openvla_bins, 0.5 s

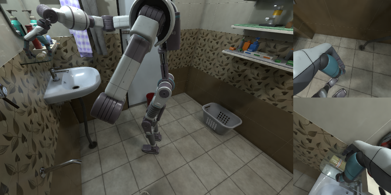R -695 -284 792, 1 83 56, -89 26 -37, 75, tips 21 16 153, 30 121 154, 6 100 154. L -290 131 1137, 3 35 94, 43 -85 30, 0, tips 20 -47 153, 25 -64 155, 9 -55 85. Base. Camera 1417, 1 -81 -59

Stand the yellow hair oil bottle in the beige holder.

128 130 128 127 138 135 156 128 128 128 128 124 128 128 128 128 128 128 128 128 128 128 0 128 128 128 128 128 128 128 128 128 128 128 128
